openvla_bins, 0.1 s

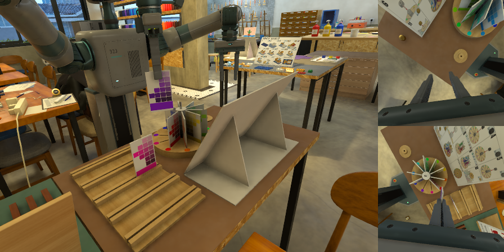R -96 -156 665, 6 91 42, 21 40 -89, 3. L 187 -227 1020, 6 90 43, -100 5 2, 52. Base. Camera 431, -6 -90 -43

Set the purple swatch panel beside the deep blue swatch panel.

126 121 144 128 141 134 0 128 128 128 128 128 128 103 128 128 128
